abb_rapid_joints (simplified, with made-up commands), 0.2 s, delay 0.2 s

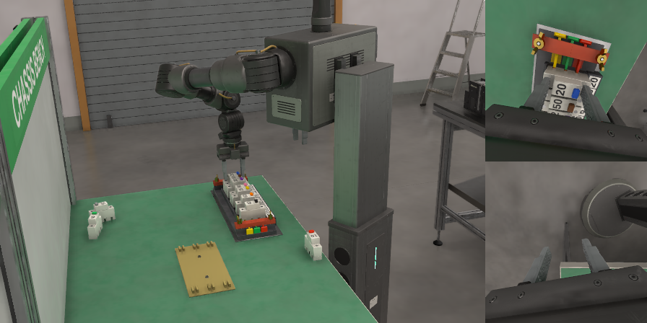R joints 89 38 -121 133 -66 -22 108, 350 -260 142, 0 0 -100, -95 30 0, 54. L joints 82 9 -118 112 -65 -18 -21, 379 92 91, 0 0 -100, -53 -85 0, 54. Torso joints 917. Base. Camera -1059 1468 895, 66 -66 -35, -71 -70 -4
T_ROB_R: MoveAbsJ [89.0,37.8,-121.0,132.6,-66.4,-21.5,108.2], v10, fine, tool0;
T_ROB_R: g_MoveTo 54.2;
T_ROB_L: MoveAbsJ [82.2,9.3,-118.3,112.0,-64.8,-18.0,-21.2], v10, fine, tool0;
T_ROB_L: g_MoveTo 54.2;
Set_torso [917.0];
Set_base [0.0,0.0,0.0];

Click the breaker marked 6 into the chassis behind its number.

T_ROB_R: MoveAbsJ [89.1,37.5,-121.0,132.6,-66.5,-21.4,108.6], v10, fine, tool0;
T_ROB_L: MoveAbsJ [89.4,15.4,-114.7,120.9,-68.3,-13.7,-14.0], v300, fine, tool0;
T_ROB_L: g_MoveTo 86.2;
